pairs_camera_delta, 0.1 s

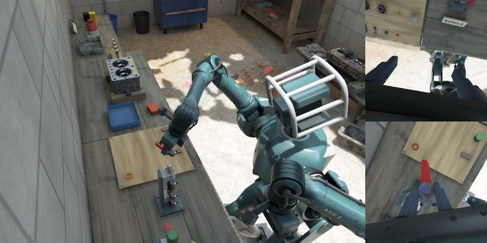R -56 100 1092, -31 57 76, 52 -56 64, 31. L 213 275 738, 0 76 65, -29 -62 73, 110. Base. Camera 1844, 0 -76 -65

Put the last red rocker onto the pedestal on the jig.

R: position x=+22 y=+17 z=-27 rotation rx=+0.0 ry=+10.3 rz=+8.8 grip=-12 | L: position x=+0 y=+0 z=+0 rotation rx=+0.0 ry=+0.0 rz=+0.0 | base forward=+0 left=+0 turn_left=+0.0
